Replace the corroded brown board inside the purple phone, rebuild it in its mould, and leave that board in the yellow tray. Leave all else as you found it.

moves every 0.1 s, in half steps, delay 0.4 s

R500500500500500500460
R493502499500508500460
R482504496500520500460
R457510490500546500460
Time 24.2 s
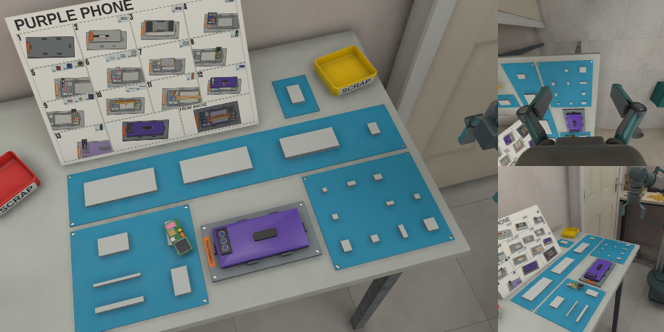C558 R584660347500600500524500403096e607612341

R430516483500576500460
R406522480500600500467
R390526476500616500500
R380528475500624500500
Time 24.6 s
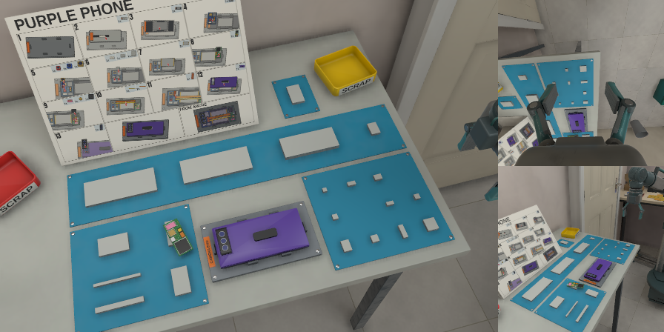C558 R582661347500600500515500401067e604613341

R378528475500628500500
R373530477500630500500
R372528478500630500500
R371528479500630503500
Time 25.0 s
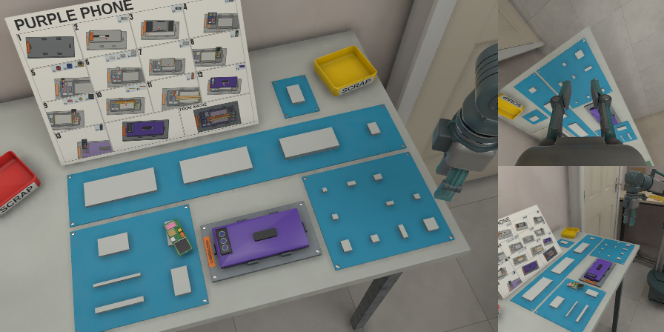C558 R566664344500600500457500409034e589615338

R369528481500630503500
R371528485501630501500
R369530487500630500500
R370528489500630500500
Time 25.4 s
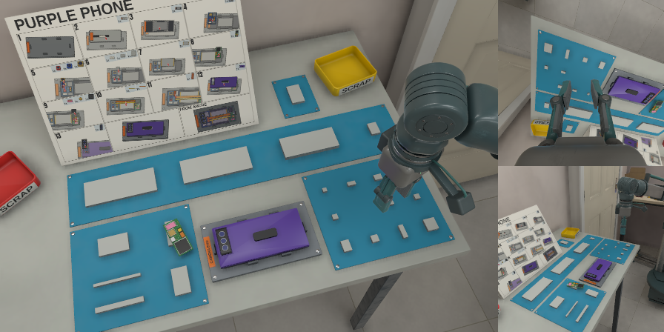C558 R545669340501600500409501459034e569619336

R371528491499630501500
R371528494500630503500
R374528496501630501500
R387534497501618501500
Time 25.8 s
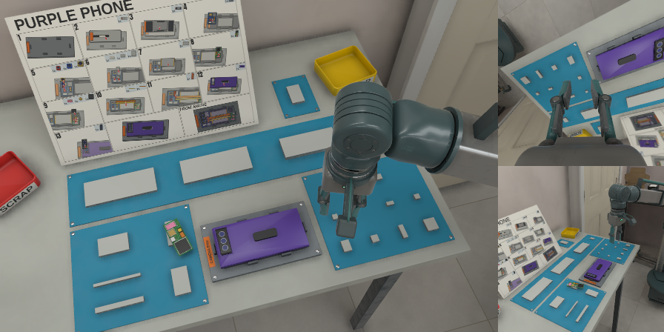C558 R527673338501600500402501521034e553621334

R405544498500600500500
R433550498500572500500
R462552500499542501500
R483542498
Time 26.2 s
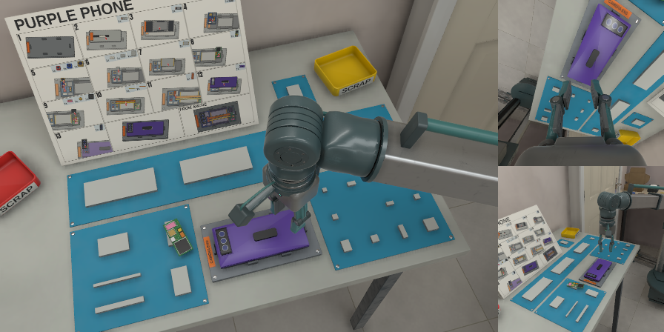C558 R504678337500600500446500584034e528626334

R496526499
hold
hold
hold
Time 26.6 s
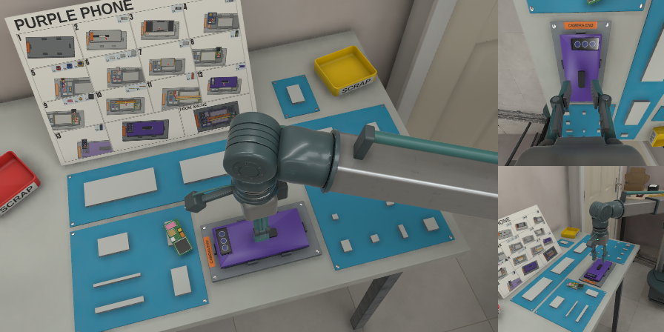C558 R496686337500600500474500597034e520631334

hold
R506508503
R510518504
R514536505
R516548504
